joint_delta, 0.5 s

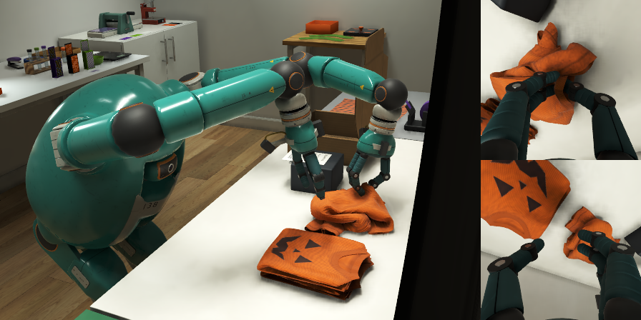R joints 139 57 -81 87 103 -84 -69, 602 -72 919, 21 14 -97, -64 77 -3, 50, tips 0 -34 145, 12 33 147, -12 33 147. L joints 137 46 -102 50 -54 91 71, 646 134 832, -17 -13 -98, 74 64 -21, 0, tips 0 7 142, 12 -9 145, -12 -10 145. Torso joints 277. Base. Camera 996 -1056 1408, -46 80 -38, 87 49 -3

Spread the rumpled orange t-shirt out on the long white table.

Rt500500500i500500500m500500500 L553517473546491495518500t500478487i500519490m500520490 B500500500
